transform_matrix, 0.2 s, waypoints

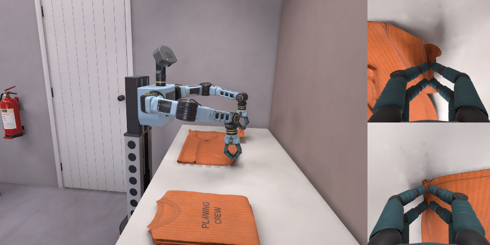R 526 -146 46, 11 0 -99, -99 2 -11, 0, tips 18 -10 128, 19 5 127, -19 8 128, -19 -8 128. L 563 330 96, 6 -1 -100, 98 -20 6, 0, tips 18 11 129, 19 -4 127, -19 -7 128, -19 9 128. Base. Camera 552 -1387 544, -24 94 -24, 97 25 1
right matrix: -0.022 -0.994 0.105 0.526 -1.000 0.022 -0.003 -0.146 0.000 -0.105 -0.994 0.046; gripper: 0.000; thumb: 0.018 -0.010 0.128; index: 0.019 0.005 0.127; middle: -0.019 0.008 0.128; ring: -0.019 -0.008 0.128
left matrix: 0.198 0.978 0.060 0.563 0.980 -0.199 -0.005 0.330 0.007 0.060 -0.998 0.096; gripper: 0.000; thumb: 0.018 0.011 0.129; index: 0.019 -0.004 0.127; middle: -0.019 -0.007 0.128; ring: -0.019 0.009 0.128
base: 0.000 0.000 0.000

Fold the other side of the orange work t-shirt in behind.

right matrix: -0.049 -0.989 0.138 0.520 -0.999 0.049 -0.010 -0.147 0.003 -0.139 -0.990 0.051; thumb: 0.018 0.013 0.115; index: 0.019 -0.025 0.104; middle: -0.019 -0.026 0.103; ring: -0.019 0.026 0.103
left matrix: 0.127 0.988 0.083 0.543 0.992 -0.127 -0.008 0.328 0.002 0.083 -0.997 0.113; thumb: 0.018 -0.012 0.115; index: 0.019 0.026 0.103; middle: -0.019 0.026 0.103; ring: -0.019 -0.025 0.103
